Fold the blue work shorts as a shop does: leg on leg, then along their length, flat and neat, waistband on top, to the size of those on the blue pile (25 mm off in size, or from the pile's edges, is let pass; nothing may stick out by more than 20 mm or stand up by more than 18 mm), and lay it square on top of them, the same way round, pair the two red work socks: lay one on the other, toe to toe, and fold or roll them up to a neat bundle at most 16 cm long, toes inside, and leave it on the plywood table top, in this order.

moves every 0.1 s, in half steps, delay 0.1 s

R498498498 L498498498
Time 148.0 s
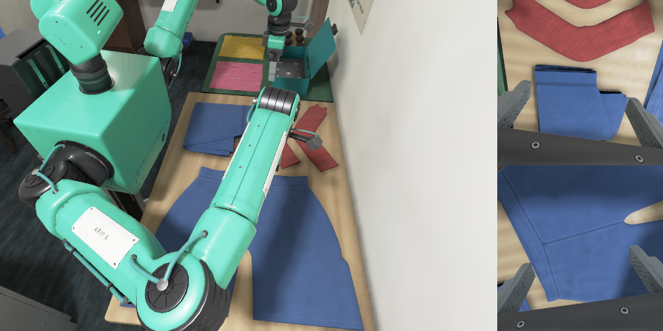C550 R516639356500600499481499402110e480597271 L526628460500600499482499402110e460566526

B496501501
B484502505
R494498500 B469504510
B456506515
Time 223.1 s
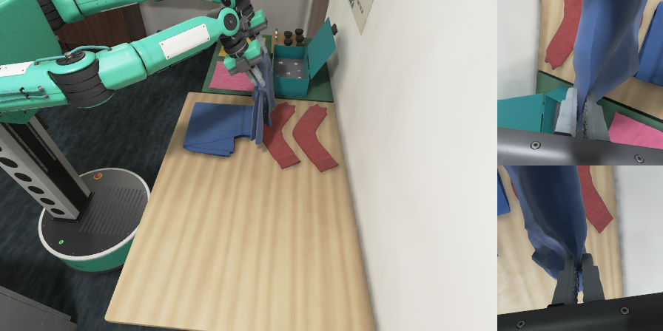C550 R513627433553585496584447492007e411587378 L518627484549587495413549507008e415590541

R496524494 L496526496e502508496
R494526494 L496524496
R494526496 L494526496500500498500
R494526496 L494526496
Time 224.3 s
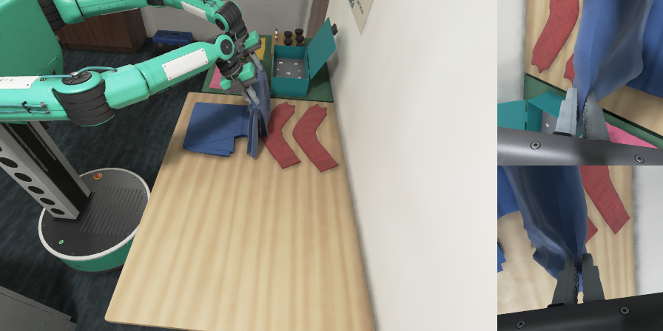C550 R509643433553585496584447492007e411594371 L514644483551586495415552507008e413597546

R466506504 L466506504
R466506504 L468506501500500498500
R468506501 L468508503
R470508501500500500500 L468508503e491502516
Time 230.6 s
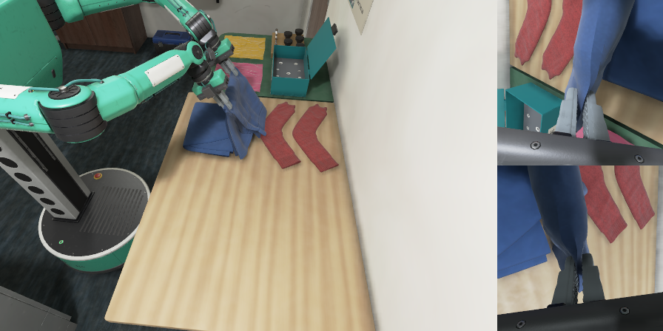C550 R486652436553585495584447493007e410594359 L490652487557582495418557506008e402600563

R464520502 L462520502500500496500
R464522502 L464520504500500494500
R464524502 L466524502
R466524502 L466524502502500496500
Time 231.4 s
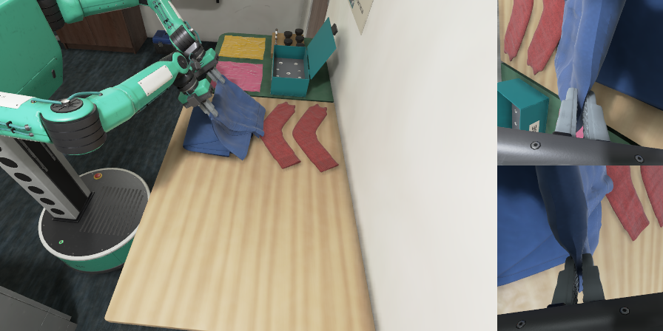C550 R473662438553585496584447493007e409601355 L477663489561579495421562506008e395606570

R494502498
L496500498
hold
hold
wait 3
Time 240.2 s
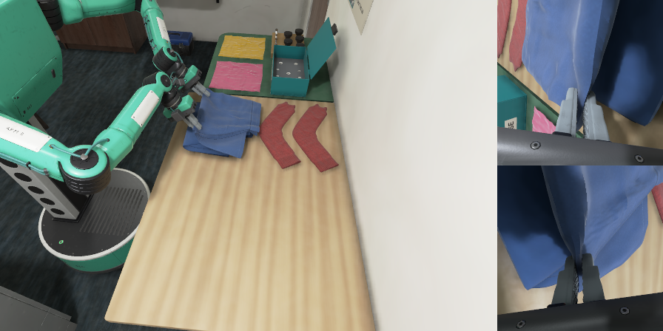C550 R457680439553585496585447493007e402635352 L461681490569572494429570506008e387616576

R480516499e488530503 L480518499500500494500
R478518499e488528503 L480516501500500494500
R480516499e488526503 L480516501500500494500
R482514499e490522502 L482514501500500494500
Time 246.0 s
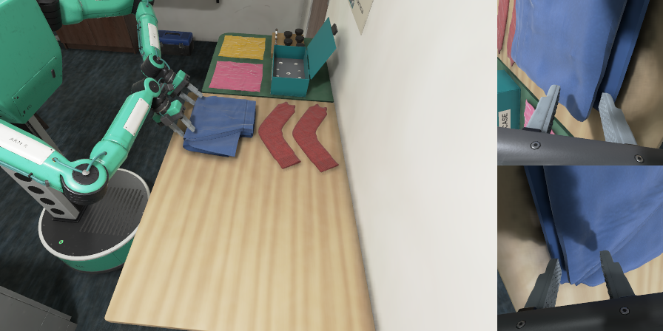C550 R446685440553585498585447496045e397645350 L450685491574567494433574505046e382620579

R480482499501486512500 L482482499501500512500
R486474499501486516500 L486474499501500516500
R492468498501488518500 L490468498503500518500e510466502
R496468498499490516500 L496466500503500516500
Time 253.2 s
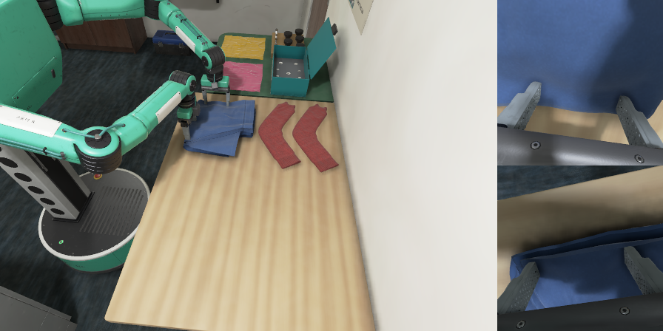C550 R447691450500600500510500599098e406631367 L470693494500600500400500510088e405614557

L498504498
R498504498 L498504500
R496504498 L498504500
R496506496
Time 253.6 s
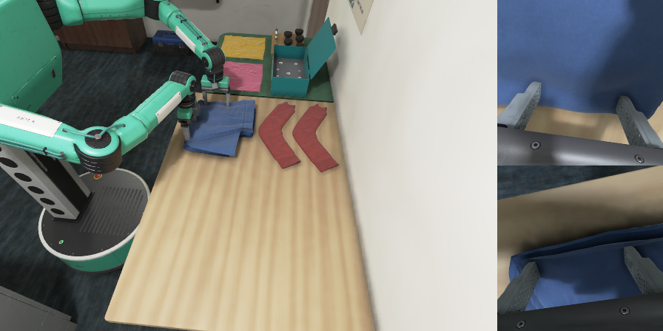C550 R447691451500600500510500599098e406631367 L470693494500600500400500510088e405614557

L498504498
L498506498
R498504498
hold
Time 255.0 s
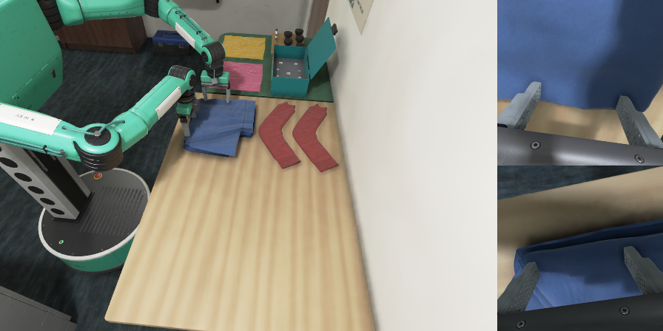C550 R447685451500600500509500600098e407629367 L471687494500600500400500510088e405612558

R501480524 L520472497
R501488526 L526480497
R499494528 L528488497
R499496528 L528494497
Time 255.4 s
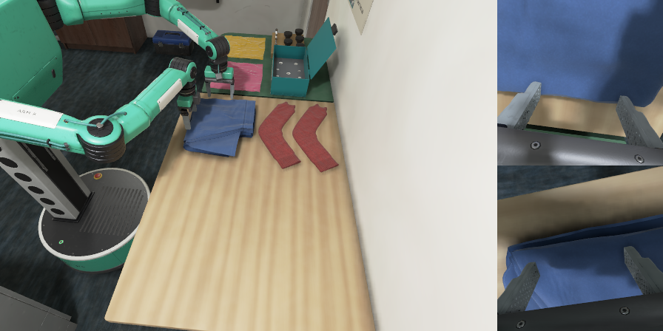C550 R448682458500600499510501600098e408626374 L477682493500600500400500510088e407610554

R499498526 L526498497
R501498524 L524498497
R499498518 L518498497
R498498510 L512498497
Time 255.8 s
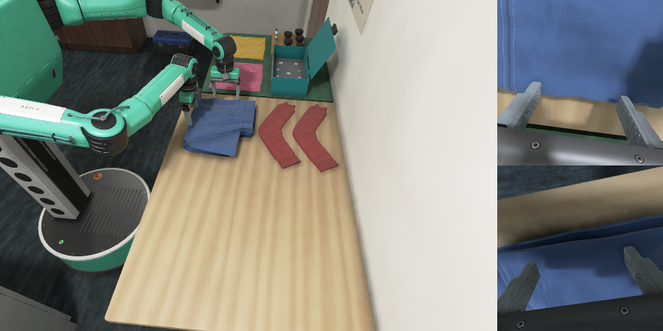C550 R448682463500600499509501600098e408626379 L482682493500600500400500510088e410611551

hold
R498498500 L500496498
hold
hold
R498498502 L502498498500500500497
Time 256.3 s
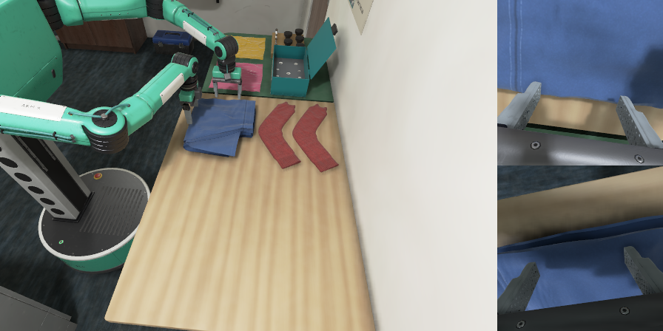C550 R448682464500600500509501600098e408626380 L483682493500600500400500510088e410611550

R498498506 L508498498500500500491
R499498514 L516498495e511496479
R501498520 L524498495500500500492
R501498526 L532496495
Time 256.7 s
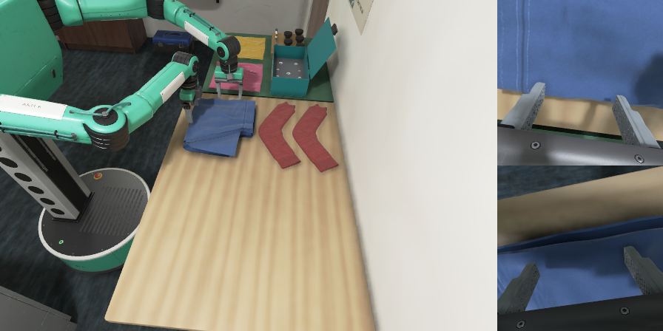C550 R449682467500600500509501600098e408626383 L486682492500600500400500510071e412610547

R501498528 L534498494502500500491
R499500530 L534498496
R499500528 L534500494500500498492
R499502528 L534502494
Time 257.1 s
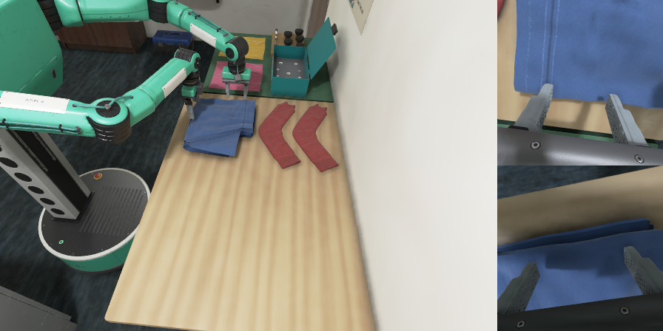C550 R449682473500600499509501600098e407625390 L494682492500600500400500510054e415611540

R501506526 L534506496500500498496
R499514522 L528512495
R499518514 L520520495
R498522508 L510524498
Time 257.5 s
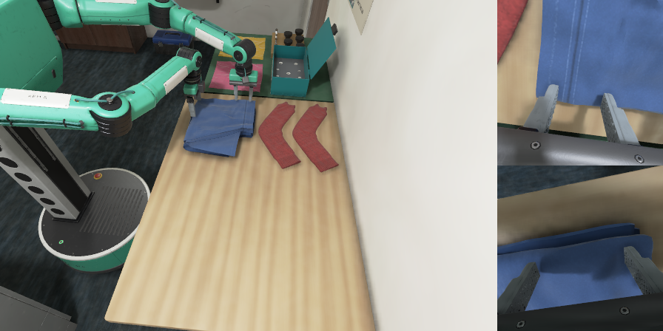C550 R450685478500600499509501600098e407625395 L500685491500600500400500510050e417612534

R498522502 L502524498
R498516498 L498520500
R498510498 L496512498
L498504498
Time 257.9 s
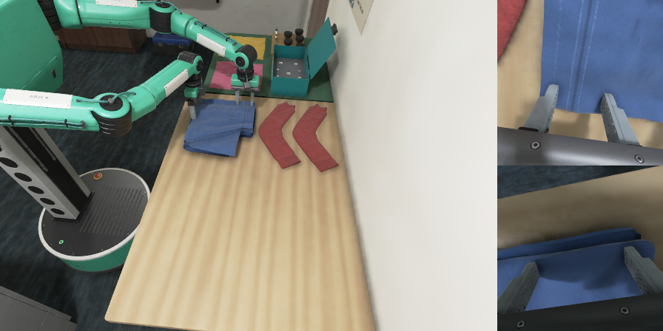C550 R450689478500600499509501600098e406627397 L501690491500600500400500510050e418615531

hold
hold
L496496498
hold
hold
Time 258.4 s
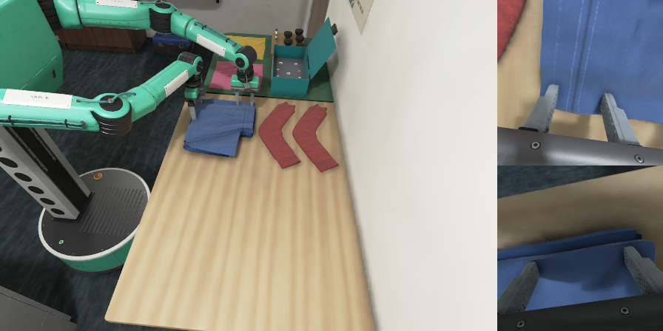C550 R450689478500600499509501600098e406628397 L501690491501600500400501510050e418616531

R498500498 L498502498
R498504498 L498504498
R498506498 L496506498
R496504498 L496506500
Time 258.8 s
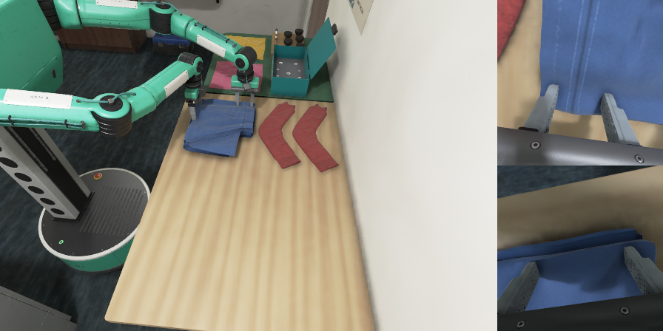C550 R450690478500600499509501600098e405628397 L501691491501600500400501510050e418616530

R496504498 L498508500
L498508498
R498504498 L498506498
L498504500
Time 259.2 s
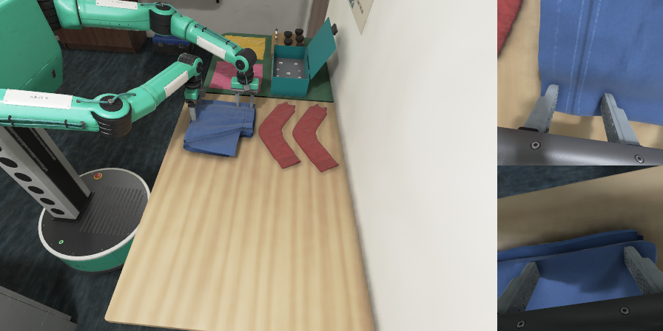C550 R450691478500600499509501600098e405628397 L501693491501600500400501510050e418617530

R498504498
R498504498 L498504498
L498504498
R498504498
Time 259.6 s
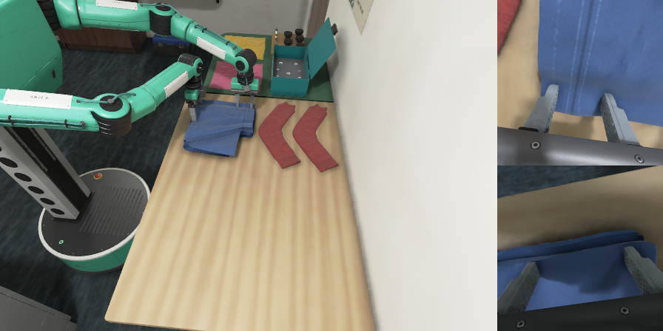C550 R450691478500600499509501600098e405628397 L501694491500600500400500510050e418618530

L498502500
R496506498 L498504500
hold
hold
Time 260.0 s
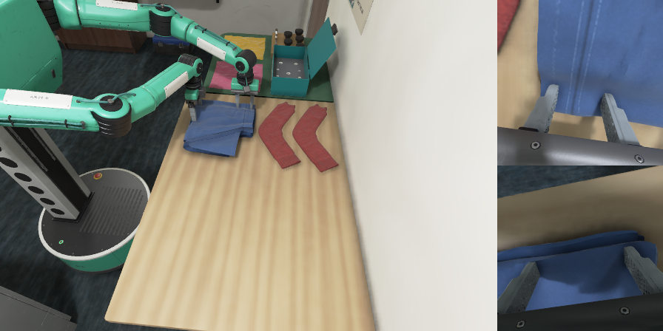C550 R450691478500600499509501600098e405628397 L501694491500600500400500510050e418618529

hold
R498498498502500502500 L498500500
R498492498504496502500 L498496500500500502500
R498482498504492500500 L498490500
R498470498502488500500 L498484498
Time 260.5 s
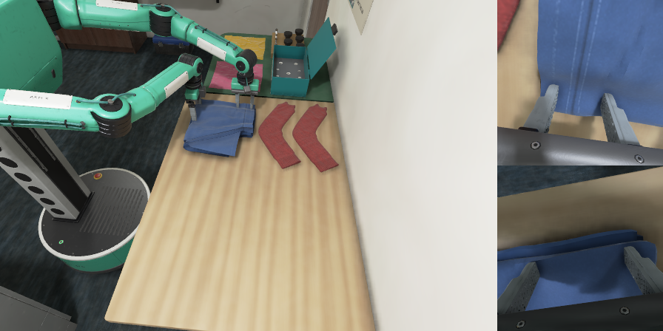C550 R450690478500600500507500600098e405628397 L501694491499600500400499510050e418618529

R498462498500484500500 L496478500
R496460498500478500500 L496474500
R494466496502474500500 L496472498
R496472494502472500500 L496472496
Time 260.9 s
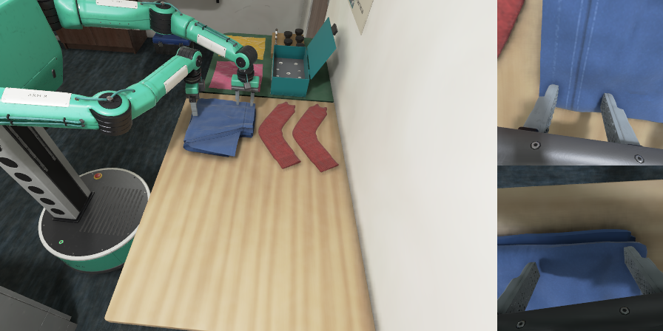C550 R450682478500600501491499600098e407624395 L501689491500600500400500510050e418616531

R496476492500470500500 L496474498
R492478492500470500495 L498474498
R490480490500468500500 L496476500
R489480486500468500497 L494476500
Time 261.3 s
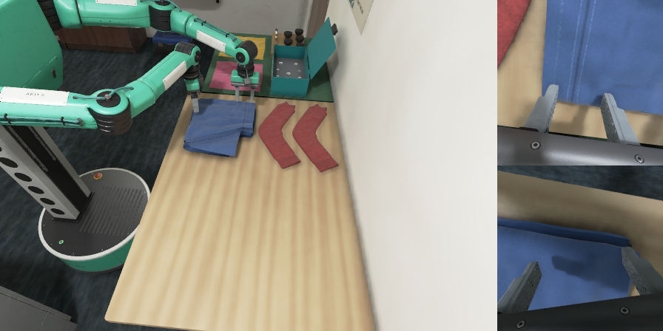C550 R449679477499600501472499596093e408622393 L501685491500600500400500510050e418614532

R487480485500466500500 L492478500502498500500
R485482485500466500495 L488478501502496500500
R485484485500466500500 L484478501500494500500
R485486485500464500496 L482478503500492500500
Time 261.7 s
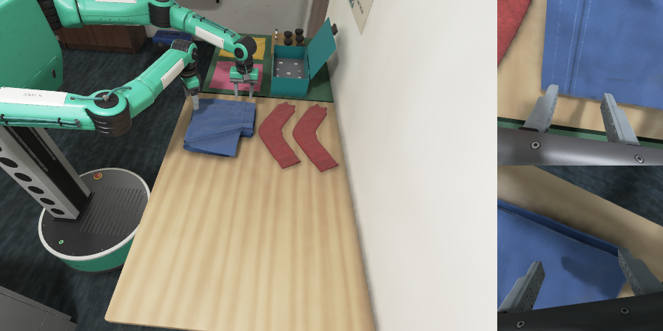C550 R446675474499600500446499584085e409619389 L499680492500600500400500507050e417612535

R485486483500464500500 L482480505500492500500
R483488483500464500496 L480480505500492500497
R483488483500464500500 L476480505500490500500e491488520
R483488483500464500496 L474480505500488500500e495486518
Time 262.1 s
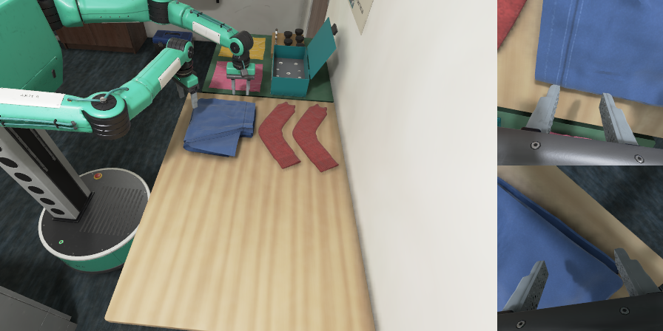C550 R444673471499600500428499570077e410618385 L496677493500600500400500502047e416610539

R481488485500464500500 L474482503500488500500
R481490485500464500497 L476482505500488500500
R483490485502466500500 L476484505500488500500
R485490485500466500500 L474484505500486500500
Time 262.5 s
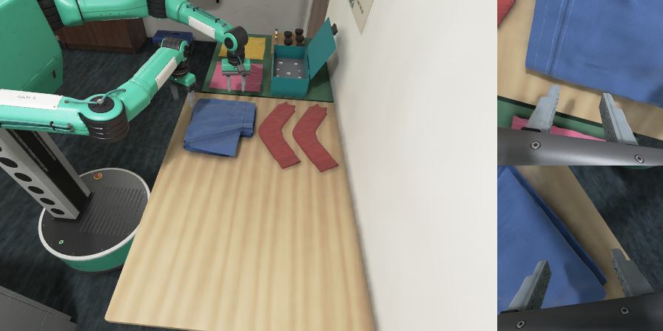C550 R440671469499600500412499548070e410617381 L491673494500600500400500493047e413608544

R485490487500466500500 L476486503500488500500
R483492489500466500495 L476486503500488500500
R481492489500466500500 L478488503500488500500
R481492489500466500500 L478488503500488500500
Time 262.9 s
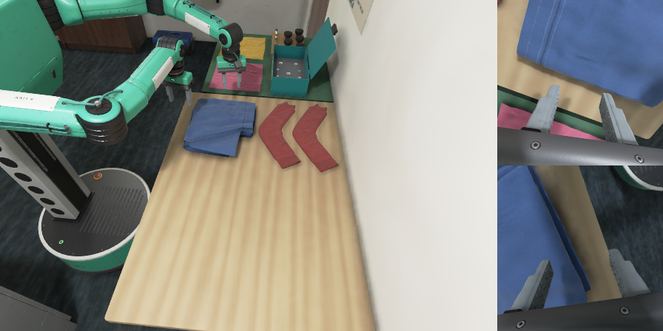C550 R437669466499600499402499522065e410615377 L486671495500600500402500482047e410606550

R481490489500466500500 L478488503500488500500
R483490489500466500495 L476488503500488500500
R482490491500466500500 L476488505500486500500
R482492491500466500500 L476490503500486502500
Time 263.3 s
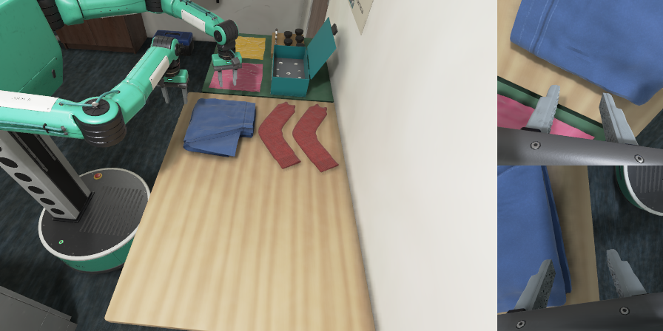C550 R434668464499600499400499500060e411614375 L482669496500600500403500475047e409606553

R480492491500466500500 L476490501500486502500
R479492489500466500496 L478490503500486500500
R479492489500466500500 L476488503500486500500
R480492491500466500500 L474490503500486500497
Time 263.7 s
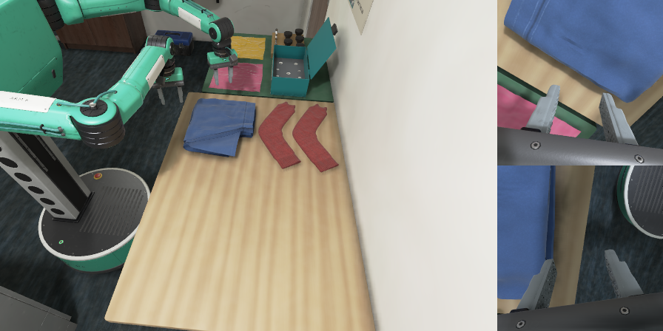C550 R430666462500600499404499472056e411612372 L477667497500600500407500463047e406605557

R478492491500468500500 L476490503500484500500
R478494491500466500496 L476492503500484500500e491492512
R477494489500466500500e500504492 L474490503500484500500
R478494491502466500500 L474492503500484500500
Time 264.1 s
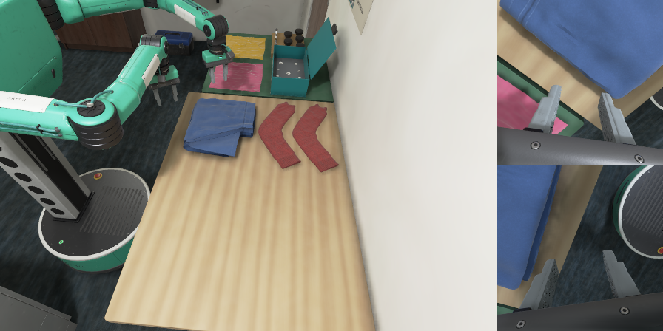C550 R426665461500600499412499452052e411611370 L473666498500600500411500454044e404604560

R478494491502466500500 L474494501500484500500
R478492493500466500496 L474490501500482500500
R476494491500468500500 L472492503500482500500
R476496491500466500500 L472494503500482500500
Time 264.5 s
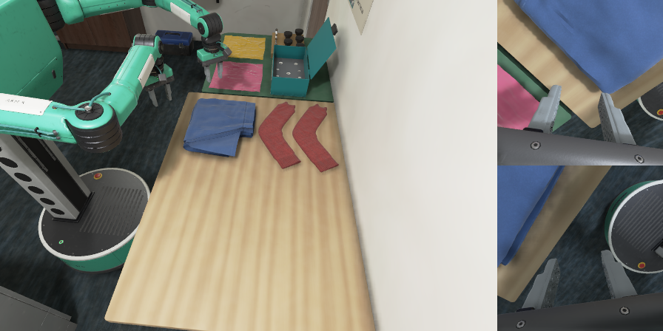C550 R421664460500600499429499430048e411611368 L468664499500600500419500442044e400604565

R476496491500466500500 L474494503500482502500
R476496493500466500497 L474494501500482502500e492496508
R476496493500468500500 L474496501500482500500e490496510
R476496493500468500500 L474496503500482500500e490498510
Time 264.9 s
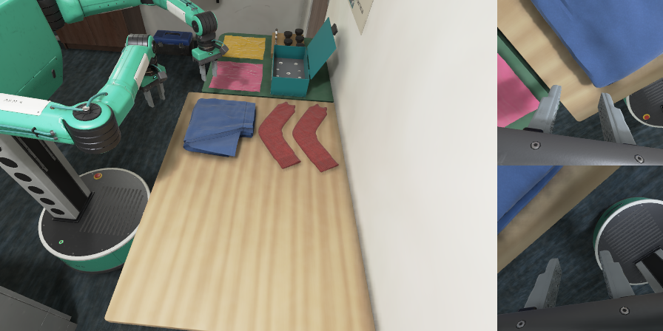C550 R417664458500600499448499414045e410610366 L463663500500600500427500432044e398603568

R478498495500472500500 L476498503500484500500e492500508
R484498495500478500500 L480496501500486500500
R488498495500486500500 L486498501
R492498496500492500500 L490498498500496500500
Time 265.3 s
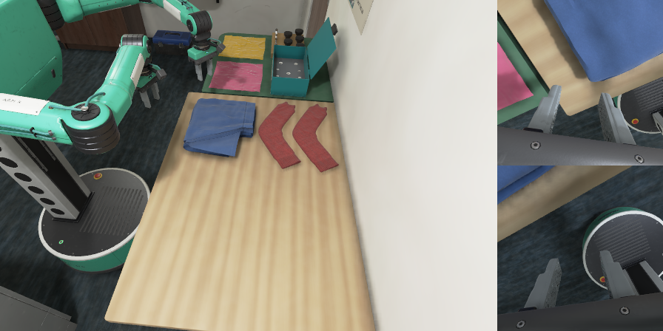C550 R413664458500600499463499407045e410610365 L459663501500600500434500425044e396603570

R496498498500496500500
L498498498500498500500
hold
hold
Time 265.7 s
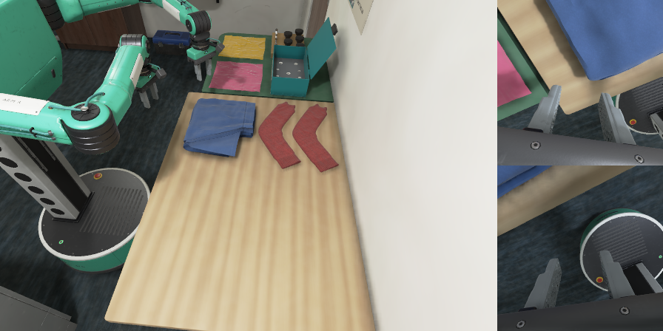C550 R413664457500600499465499406045e410610365 L458664501500600500435499424044e396603570

hold
B504500500
B510500500
B519500500
R502500498 B526501500
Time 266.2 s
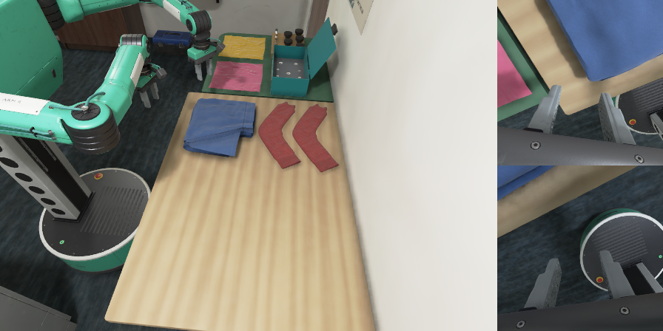C550 R415663457500600499465499406045e414610365 L461663501500600499435500424044e400603570

B533501500
B539501500
B545501500
B550501500
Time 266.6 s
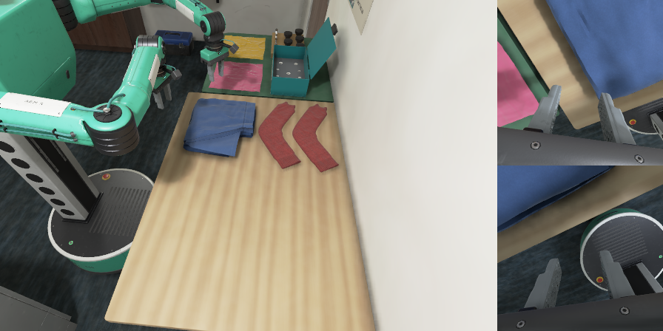C550 R430664456500600499465499406045e430610364 L476664500500600499435499424044e416603569

B553501500
B556501500
B558501499
B558501499
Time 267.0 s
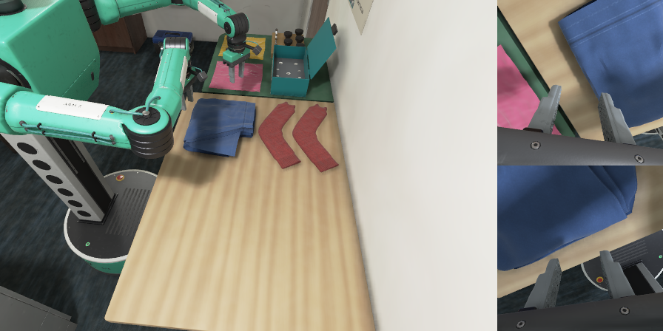C550 R453663455500600499465499406045e453610362 L498663498500600499435499424044e439603567

B558502500
R496498498 B557502500
B554501500
B551501500
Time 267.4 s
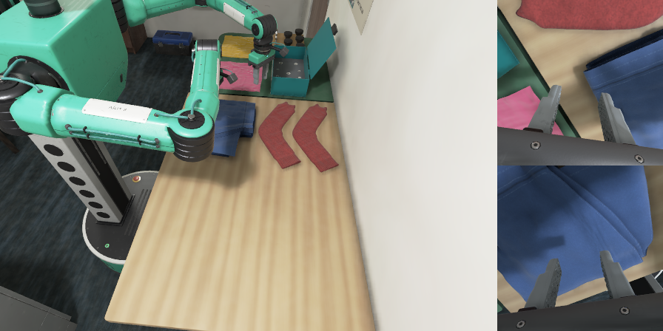C550 R474664453500600499465499406045e472610361 L520664496500600500435499424044e457603566

B547501500
B541501500
B534500500
B528501500
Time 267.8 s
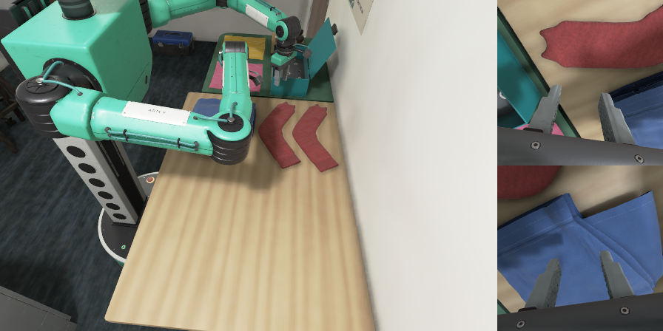C550 R494664451500600499465499406045e491610359 L540664495499600500435499424044e477603564

L496496498 B520501500
B513500500
B506500500
hold
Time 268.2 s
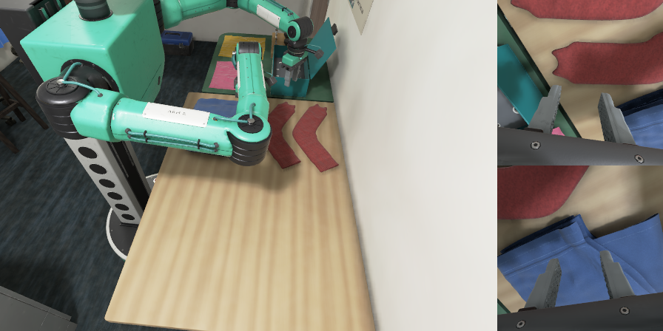C550 R503664451500600499465499406045e501610358 L549664494499600499435499424044e486603564

hold
hold
hold
hold
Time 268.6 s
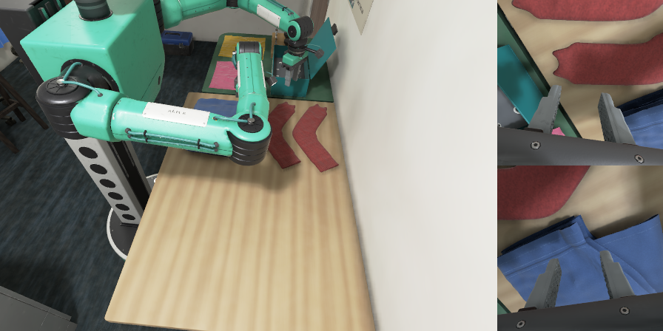C550 R503663451500600499465499406045e501610358 L549663494500600499435499424044e486603564

hold
hold
R498502498502498500496
R498508500502494500486
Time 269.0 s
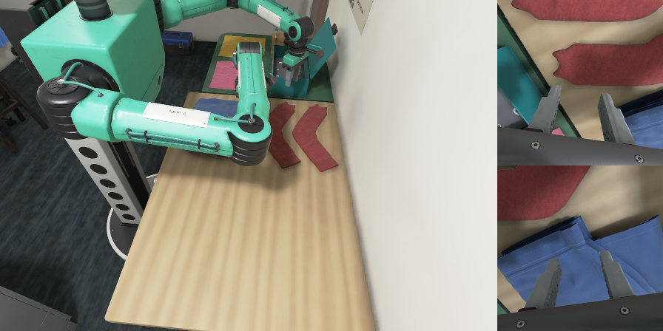C550 R503664451500600499465499406045e501610358 L549663494500600499435499424044e486603563

R500516500502490500500
R500524502500486500488
R500532502500484500500
R500538502500482500491
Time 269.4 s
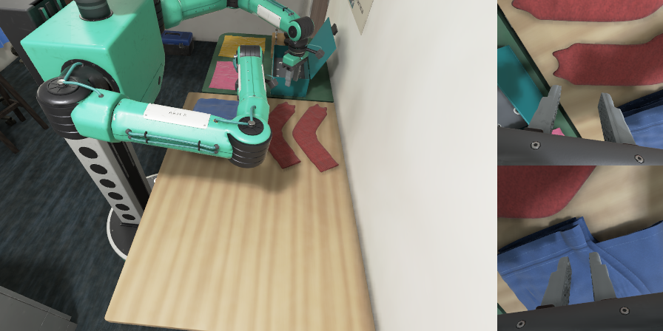C550 R504667451500600500471500404019e501612358 L549663494500600500435499424044e486603563

R500538502500484500500
R500536502500486498497
R500538500502488498500
R500538500502490500495
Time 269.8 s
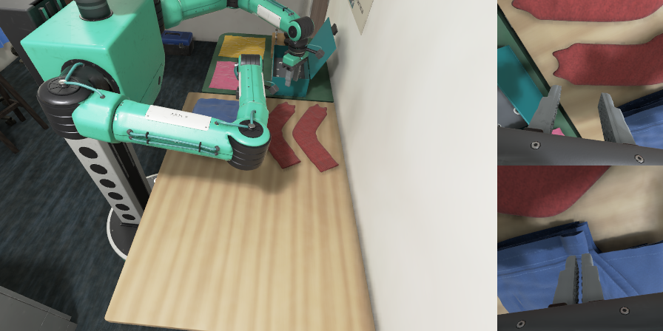C550 R504675452500600500482500402005e500616359 L549663494500600500435499424044e486603563

R500538498500492500500
R498536500500494500500
R498534500500496500500
R498530498500496500500
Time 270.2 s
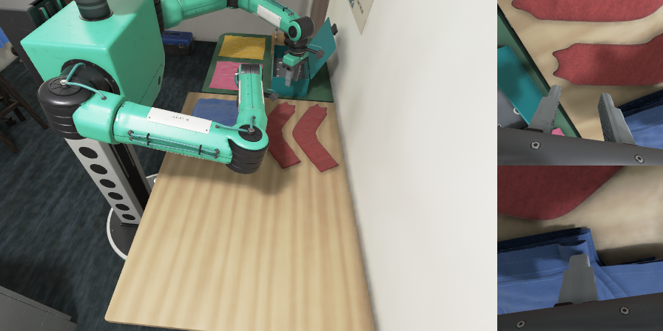C550 R505684452500600500489500401000e500620360 L549663494500600500435499424044e486603563

R498520498
R498510498
hold
R498500498
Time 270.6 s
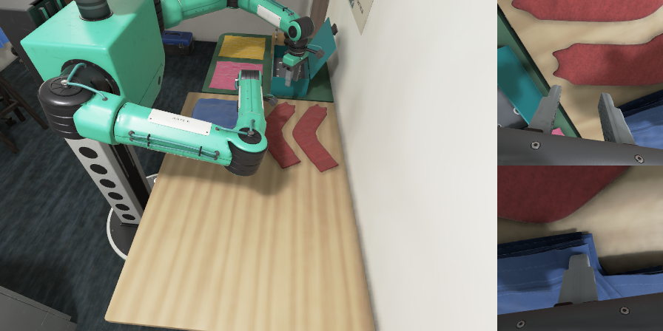C550 R505689452500600500490500400000e499622360 L549663494500600500435499424044e486603563

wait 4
R498500498
R498504498
R498506498
R498506500
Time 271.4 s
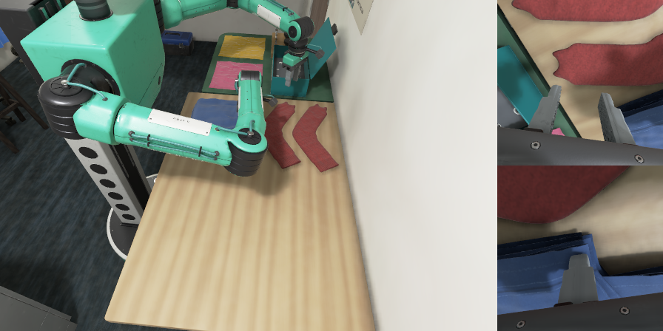C550 R505689452500600500490500400000e499623360 L549663494500600499435499424044e486603563

R498504500
R498504498
R500504498
R500504498
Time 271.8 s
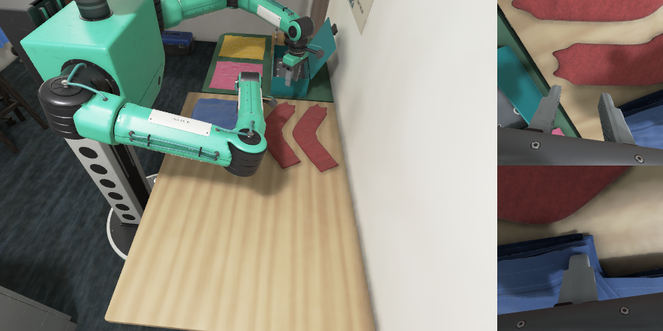C550 R505690452500600500490500400000e499623360 L549663494500600499435499424044e486603563

hold
R498502498
hold
R498502498
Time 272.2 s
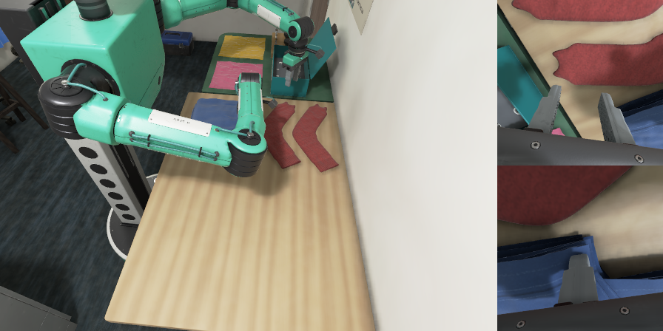C550 R505691452500600500490500400000e499624360 L549663494500600499435499424044e486603563

R498502498
R498502498
R498502498
R498502498
